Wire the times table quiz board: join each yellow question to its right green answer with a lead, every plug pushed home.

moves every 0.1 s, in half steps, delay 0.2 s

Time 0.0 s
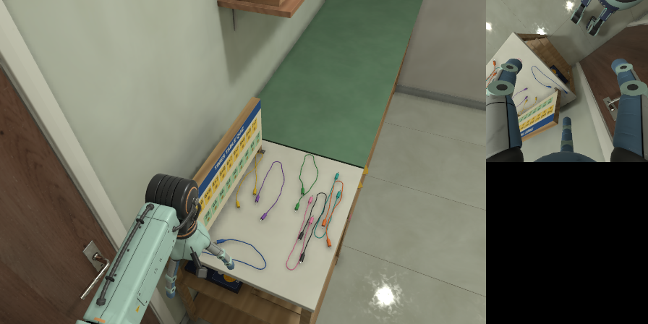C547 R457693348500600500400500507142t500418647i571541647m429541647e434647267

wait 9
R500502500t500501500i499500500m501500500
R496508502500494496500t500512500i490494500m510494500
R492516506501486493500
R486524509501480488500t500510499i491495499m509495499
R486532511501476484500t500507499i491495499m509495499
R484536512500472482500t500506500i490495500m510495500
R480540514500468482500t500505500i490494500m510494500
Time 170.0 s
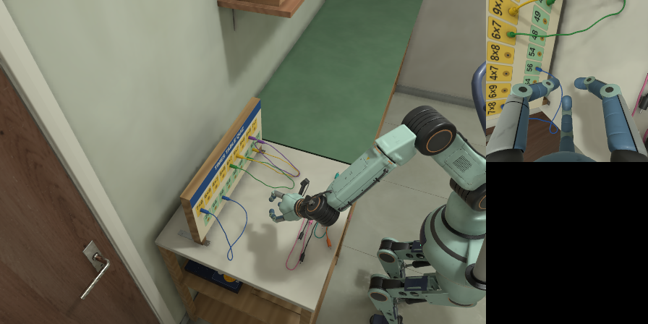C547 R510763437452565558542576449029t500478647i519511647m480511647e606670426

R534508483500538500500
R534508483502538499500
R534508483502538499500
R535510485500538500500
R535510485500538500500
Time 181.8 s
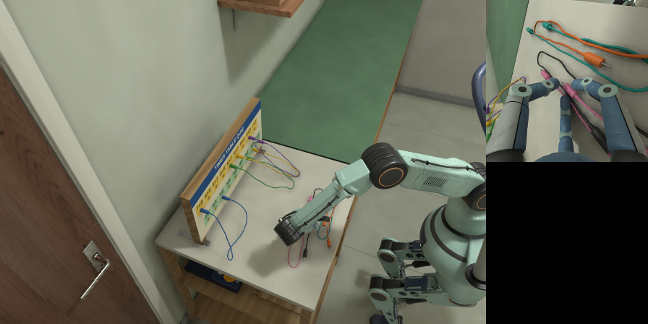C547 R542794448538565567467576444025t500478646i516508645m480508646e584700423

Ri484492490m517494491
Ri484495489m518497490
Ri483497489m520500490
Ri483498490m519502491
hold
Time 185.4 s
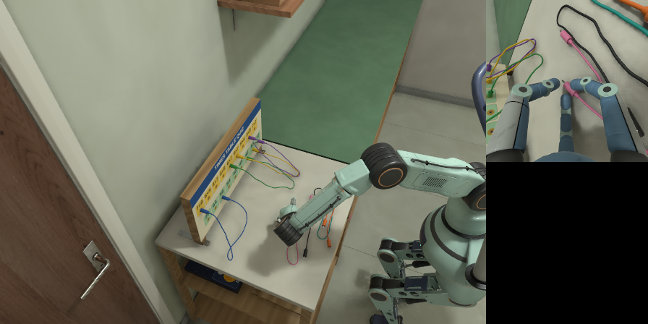C547 R527794453514564575488577437022t500478647i516507644m484507645e584700423

Ri502502501
Ri502503501m498503501
Ri502504501m498504501
Rm497505502
Rt500506500i492497501m508497501
Ri486494495m513494495
Ri487495495
Ri492498496m508499496
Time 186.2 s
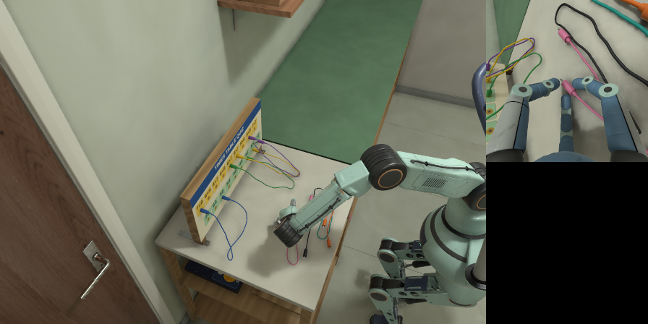C547 R527795452514564575488577437022t500480647i517508646m483508646e583701423

Ri493501497m507501498
Rm507502498
Rm507501498
hold
hold
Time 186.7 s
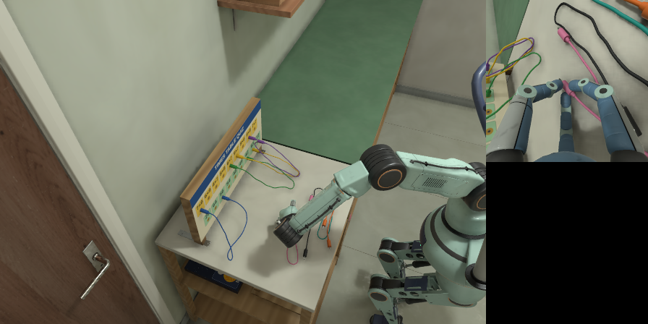C547 R527795453514564575488577437012t500484647i512505645m488505645e583701423

hold
Ri484492490m516493490
hold
Ri485494491
Ri485498493m515498493
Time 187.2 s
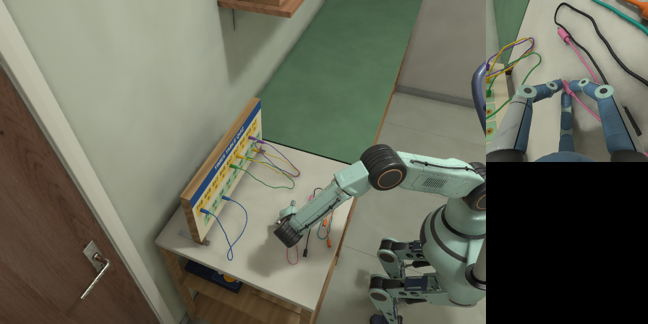C547 R527795453514564575488577437012t500484647i512505645m488505645e583701423

Rt500501500i486499493
Rt500502500
hold
hold
hold
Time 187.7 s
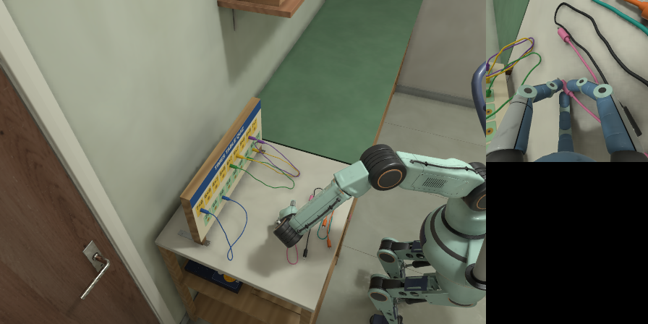C547 R527795453514564575488577437010t500484647i511502644m488502644e583701423

R500480500500498500500
R497458499500496500500
R487446495500486500500
R474446493500476500500
R466450490500468500500
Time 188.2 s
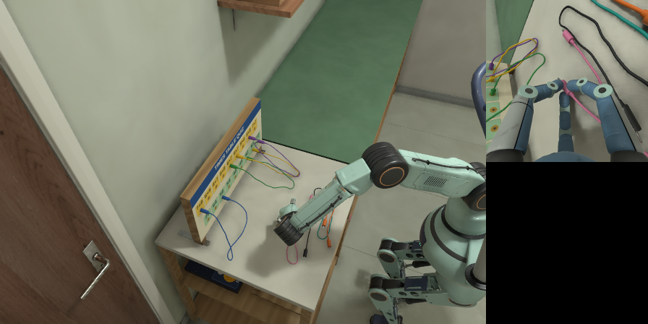C547 R526791452513564575489577437010t500485647i511502644m488502644e585698423

R463456489500464500500
R461460488500462500500
R458466487500462500500
R455476486500462500500
R451486486500462500500
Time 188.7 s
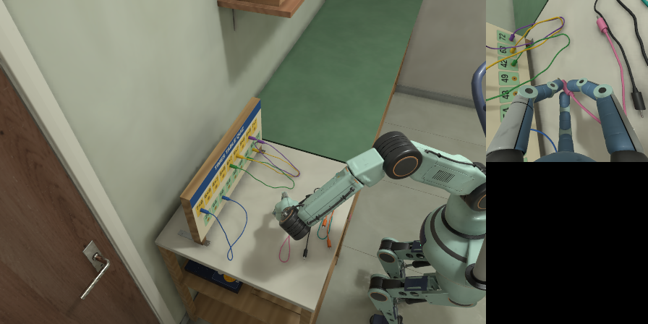C547 R517778450491565576508576436010t500485647i511502644m488502644e591688423

R449496487500462500500
R447500488498462501500
R445500487498462501500
R446500484500462500500
R446500484500460500500
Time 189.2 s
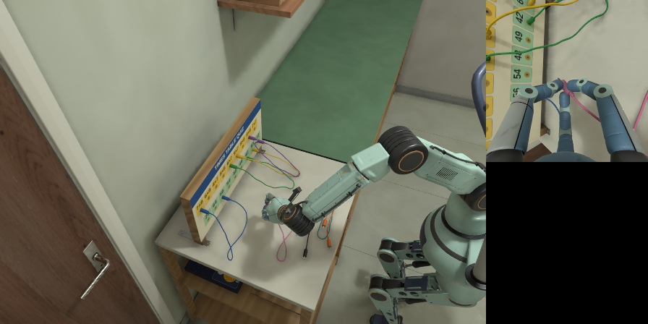C547 R503775446465565568530576443010t500485647i511502644m488502644e593685424

R447498486498462501500
R447494488498462501500
R446492489498462501500
R445488487498462501500
R442488490500464500500
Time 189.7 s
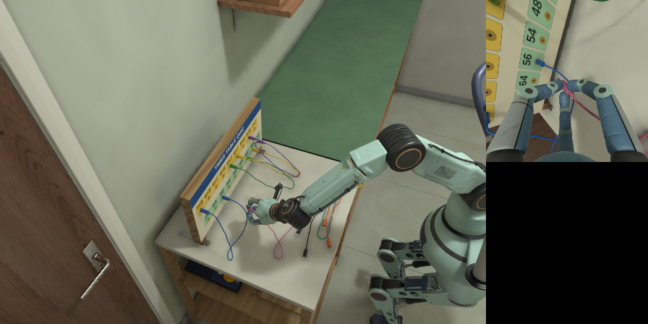C547 R487774441444565551549576457010t500485647i511502644m488502644e592685426

R439500503500472500500
R436512515498482501500
R447516519
R466512517
R484506508
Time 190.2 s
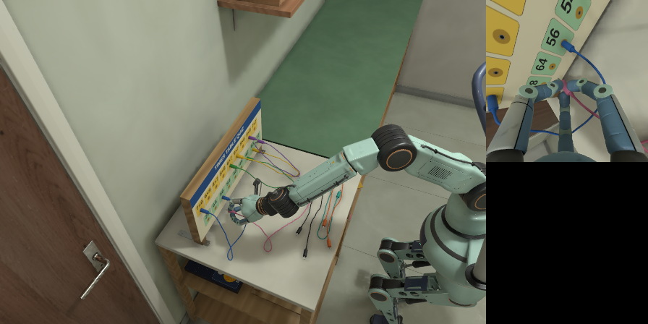C547 R471773440432566533559575471010t500485647i511502644m488502644e588691430

hold
hold
hold
hold
hold
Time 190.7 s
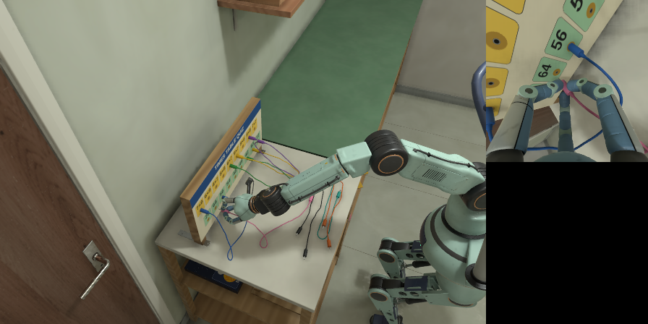C547 R466775442432565533559576472010t500485647i511502644m488502644e586695431

R496506506499500498500
R491510509498500496500
R489506510
R490502507
R491500504
R491500504
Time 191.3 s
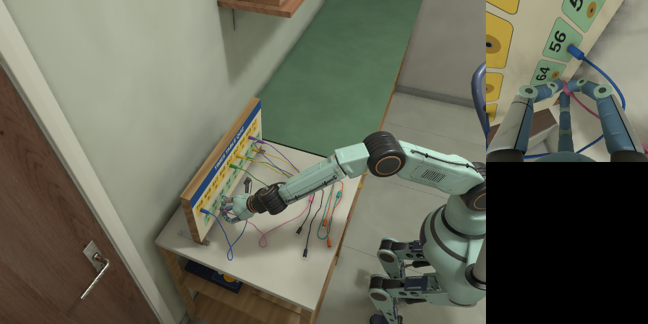C547 R465776443433567532560574471010t500485647i511502644m488502644e584697432

R491500504
R489500505
R489498505
R489500505
R491500504
